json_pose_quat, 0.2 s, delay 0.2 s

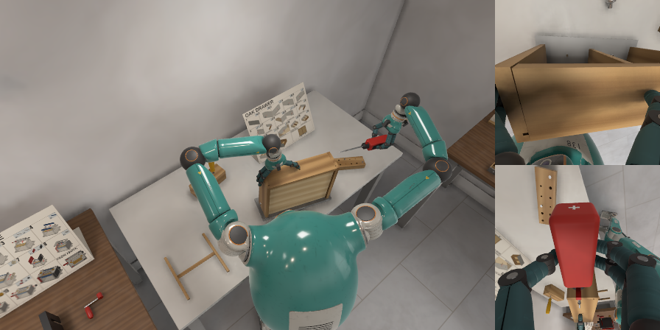R 462 -458 307, -4 29 -96, -98 -20 -1, 35, tips 0 -27 145, 12 25 146, -12 24 145. L 377 11 263, 4 -18 -98, 18 -97 19, 126, tips 0 92 134, 12 -91 135, -12 -91 136. Base. Camera -394 236 1403, 59 -7 -80, -14 -99 -2
{"right": {"position": [0.462, -0.458, 0.307], "rotation": [0.098, -0.765, 0.627, 0.110], "gripper": 0.035, "thumb": [0.000, -0.027, 0.145], "index": [0.012, 0.025, 0.146], "middle": [-0.012, 0.024, 0.145]}, "left": {"position": [0.377, 0.011, 0.263], "rotation": [0.093, 0.992, 0.089, 0.010], "gripper": 0.126, "thumb": [0.000, 0.092, 0.134], "index": [0.012, -0.091, 0.135], "middle": [-0.012, -0.091, 0.136]}, "base": [0.000, 0.000, 0.000]}

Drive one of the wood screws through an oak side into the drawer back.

{"right": {"position": [0.461, -0.464, 0.275], "rotation": [0.090, -0.767, 0.626, 0.105], "gripper": 0.020, "thumb": [0.000, 0.016, 0.123], "index": [0.012, -0.011, 0.128], "middle": [-0.012, -0.011, 0.128]}, "left": {"position": [0.377, 0.011, 0.262], "rotation": [0.089, 0.992, 0.089, 0.009], "thumb": [0.000, 0.089, 0.137], "index": [0.012, -0.090, 0.135], "middle": [-0.012, -0.091, 0.135]}}
